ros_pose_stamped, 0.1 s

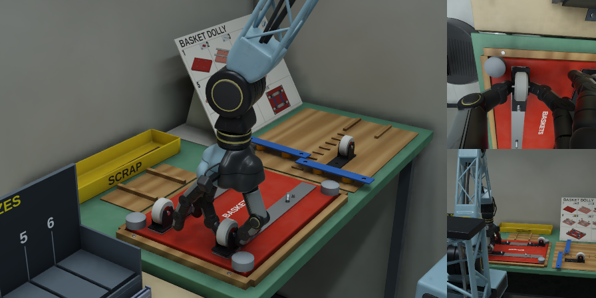R 571 142 60, 3 0 -100, 99 12 3, 23, tips 0 -26 175, 30 94 176, 0 20 178, -30 95 176. Base. Camera -117 961 695, 60 -69 -40, -76 -66 1
pose: {position: {x: 0.5714, y: 0.1422, z: 0.0595}, orientation: {x: 0.663, y: 0.749, z: 0.012, w: 0.012}}
gripper: {position: 0.0231}
thumb: {thumb_x: 0.0000, thumb_y: -0.0262, thumb_z: 0.1752}
index: {index_x: 0.0303, index_y: 0.0939, index_z: 0.1759}
middle: {middle_x: 0.0000, middle_y: 0.0202, middle_z: 0.1776}
ring: {ring_x: -0.0303, ring_y: 0.0946, ring_z: 0.1762}
base: {forward: 0.0000, left: 0.0000, turn_left: 0.000}

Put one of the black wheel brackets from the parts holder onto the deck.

pose: {position: {x: 0.5711, y: 0.1425, z: 0.0578}, orientation: {x: 0.663, y: 0.749, z: 0.013, w: 0.013}}
gripper: {position: 0.0086}
thumb: {thumb_x: 0.0000, thumb_y: -0.0130, thumb_z: 0.1706}
index: {index_x: 0.0303, index_y: 0.0940, index_z: 0.1758}
middle: {middle_x: 0.0000, middle_y: -0.0007, middle_z: 0.1689}
ring: {ring_x: -0.0303, ring_y: 0.0942, ring_z: 0.1763}
base: {forward: 0.0002, left: 0.0000, turn_left: 0.000}
